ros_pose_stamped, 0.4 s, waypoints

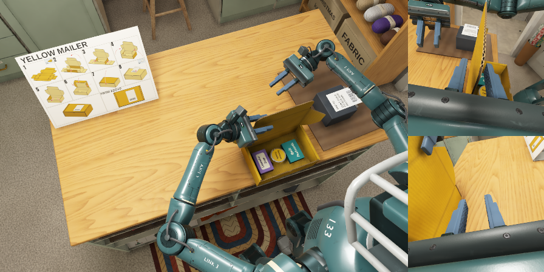R 561 -195 163, 0 94 -35, 100 1 1, 30. L 457 -56 220, -19 -92 -35, -98 22 -4, 30. Base. Camera 209 344 1139, 32 -21 -92, -55 -84 0
right_pose: {position: {x: 0.5608, y: -0.1954, z: 0.1627}, orientation: {x: -0.577, y: -0.583, z: -0.405, w: 0.404}}
right_gripper: {position: 0.0300}
left_pose: {position: {x: 0.4570, y: -0.0563, z: 0.2205}, orientation: {x: 0.504, y: -0.648, z: 0.371, w: 0.434}}
left_gripper: {position: 0.0298}
base: {forward: 0.0000, left: 0.0000, turn_left: 0.000}

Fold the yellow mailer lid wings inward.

right_pose: {position: {x: 0.5607, y: -0.1951, z: 0.1627}, orientation: {x: -0.577, y: -0.583, z: -0.405, w: 0.404}}
left_pose: {position: {x: 0.4569, y: -0.0561, z: 0.2205}, orientation: {x: 0.504, y: -0.648, z: 0.372, w: 0.434}}
left_gripper: {position: 0.0015}
base: {forward: -0.0001, left: 0.0002, turn_left: 0.000}
